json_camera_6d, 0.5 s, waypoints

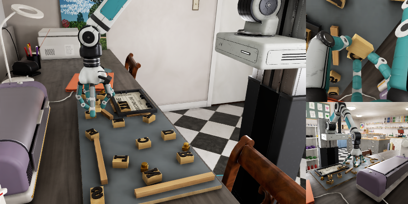R -219 9 922, -1 93 36, -99 -7 16, 41, tips 0 -28 147, 105 -34 136, 17 24 147, -16 22 146, -105 -34 135. Base. Camera 436, 1 -93 -37
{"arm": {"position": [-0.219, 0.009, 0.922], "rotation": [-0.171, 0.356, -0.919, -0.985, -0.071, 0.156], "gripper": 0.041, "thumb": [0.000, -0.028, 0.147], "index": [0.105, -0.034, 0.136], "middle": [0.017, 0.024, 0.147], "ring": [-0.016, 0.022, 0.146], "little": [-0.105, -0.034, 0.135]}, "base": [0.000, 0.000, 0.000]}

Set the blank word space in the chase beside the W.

{"arm": {"position": [-0.169, -0.031, 1.024], "rotation": [-0.071, 0.350, -0.934, -0.997, -0.029, 0.065], "gripper": 0.026, "thumb": [0.000, -0.026, 0.146], "index": [0.107, -0.035, 0.133], "middle": [0.015, 0.021, 0.146], "ring": [-0.016, 0.022, 0.146], "little": [-0.105, -0.034, 0.135]}, "base": [0.000, 0.000, 0.000]}
